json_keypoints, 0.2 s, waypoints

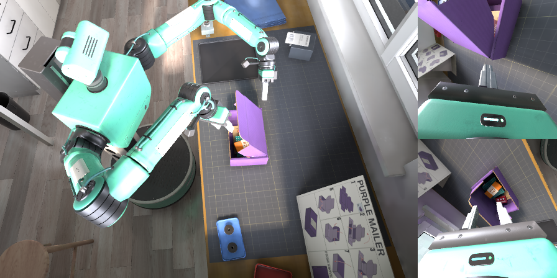R 548 -2 282, 37 11 -92, -93 14 -35, 44. L 639 264 126, 19 -66 -73, -26 68 -68, 0. Base. Camera 700 -398 1101, -21 37 -90, 94 33 -8
{"right": {"points": [504.0, -15.2, 393.2, 577.7, -6.2, 293.6, 518.7, 2.9, 271.2]}, "left": {"points": [616.0, 342.5, 213.7, 636.6, 270.5, 119.4, 641.9, 256.9, 133.1]}, "base": [0.0, 0.0, 0.000]}

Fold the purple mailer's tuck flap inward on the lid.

{"right": {"points": [489.2, 52.8, 393.1, 575.8, 80.2, 307.5, 518.7, 64.7, 272.4]}, "left": {"points": [654.8, 290.6, 154.3, 669.6, 206.0, 69.8, 674.5, 193.8, 85.3]}, "base": [0.0, -0.1, -0.001]}
